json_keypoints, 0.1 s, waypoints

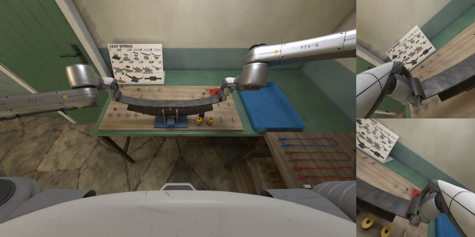R 588 -234 233, 2 6 -100, 100 -4 2, 0, tips 19 43 120, 20 61 121, 7 49 69, -11 46 60. L 590 329 231, 1 6 -100, -100 -4 -2, 0, tips 19 -43 120, 20 -61 121, 7 -49 69, -11 -47 60. Base. Head 0 55. Camera 131 1 690, 57 0 -82, 0 -100 0
{"right": {"points": [586.2, -241.5, 352.8, 578.3, -233.7, 232.9, 598.3, -234.5, 233.2], "thumb": [18.5, 42.5, 120.0], "index": [19.8, 60.6, 121.1], "middle": [7.5, 49.0, 68.7], "ring": [-10.7, 46.3, 59.9]}, "left": {"points": [588.4, 321.3, 351.2, 580.2, 328.7, 231.3, 600.2, 329.4, 231.6], "thumb": [18.7, -43.2, 119.9], "index": [20.0, -61.3, 121.3], "middle": [7.3, -49.3, 69.0], "ring": [-10.7, -46.9, 60.1]}, "base": [0.0, 0.0, 0.000], "head": [-0.001, 0.959]}

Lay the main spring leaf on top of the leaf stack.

{"right": {"points": [585.9, -241.4, 354.7, 578.6, -233.8, 234.7, 598.7, -234.6, 235.2], "thumb": [20.5, 65.1, 109.9], "index": [24.4, 39.0, 108.3], "middle": [7.3, 48.7, 67.9], "ring": [-10.7, 45.2, 60.9]}, "left": {"points": [588.2, 319.5, 355.1, 580.5, 326.7, 235.1, 600.5, 327.3, 235.5], "thumb": [20.7, -66.5, 110.0], "index": [23.9, -39.2, 107.9], "middle": [7.1, -48.7, 68.7]}, "base": [-0.5, 0.7, 0.000], "head": [-0.006, 0.958]}
